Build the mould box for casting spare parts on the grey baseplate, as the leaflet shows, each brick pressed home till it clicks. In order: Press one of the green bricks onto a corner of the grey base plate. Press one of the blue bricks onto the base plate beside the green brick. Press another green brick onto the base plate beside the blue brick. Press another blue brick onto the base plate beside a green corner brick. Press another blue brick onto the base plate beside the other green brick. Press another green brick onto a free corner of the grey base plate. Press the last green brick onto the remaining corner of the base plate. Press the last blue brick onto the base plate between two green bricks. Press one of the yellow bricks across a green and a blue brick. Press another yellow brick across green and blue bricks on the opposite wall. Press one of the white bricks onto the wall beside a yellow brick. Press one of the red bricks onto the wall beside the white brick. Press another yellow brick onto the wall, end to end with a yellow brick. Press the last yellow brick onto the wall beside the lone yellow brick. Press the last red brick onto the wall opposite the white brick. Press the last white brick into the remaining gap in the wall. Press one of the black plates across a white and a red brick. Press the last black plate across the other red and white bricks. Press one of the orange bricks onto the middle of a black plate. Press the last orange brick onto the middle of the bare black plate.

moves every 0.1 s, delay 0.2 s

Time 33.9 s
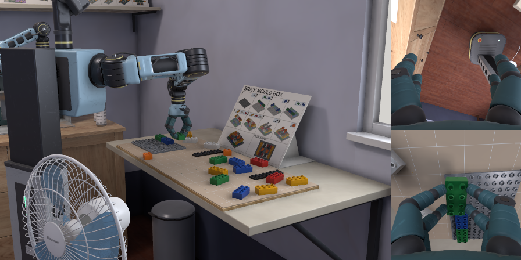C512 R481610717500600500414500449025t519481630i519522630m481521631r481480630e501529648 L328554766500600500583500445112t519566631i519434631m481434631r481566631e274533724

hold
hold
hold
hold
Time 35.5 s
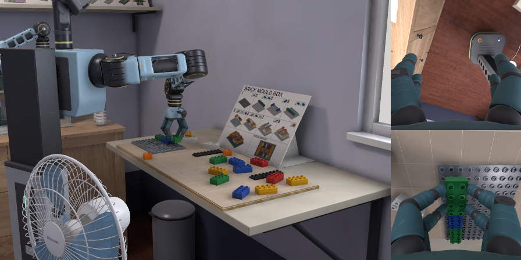C512 R479614718498600499416498446025t519481630i519522630m481521631r481480630e501531650 L329554766500600500583500445112t519566631i519434631m481434631r481566631e274533724

R500507500
R500506499
R500507499
R500509499
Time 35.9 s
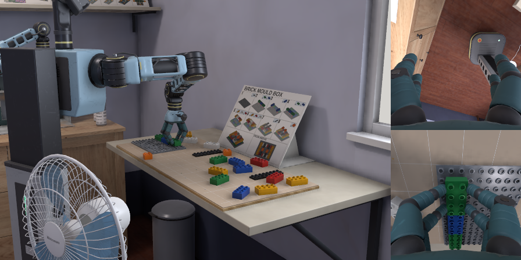C512 R479617718498600499416498446025t519481630i519522630m481521631r481480630e501533651 L328554766500600500583500445112t519566631i519434631m481434631r481566631e274533724

R500512499
R500515499
R500515498
hold
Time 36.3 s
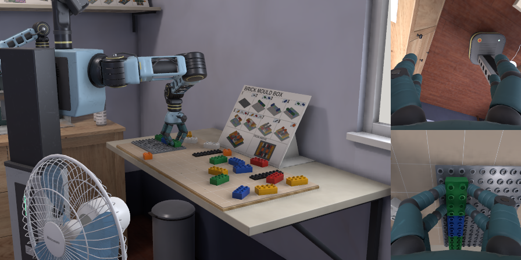C512 R479619718498600500416498446024t519481630i519522630m481521631r481480630e501534652 L328554765500600500583500445112t519566631i519434631m481434631r481566631e275533724

hold
R500506499t500518493i500471487m500471486r500528487
R500501499t500506498i500490497m500490497r500510497
R500500499t500499500i500501500m500501500r500499500
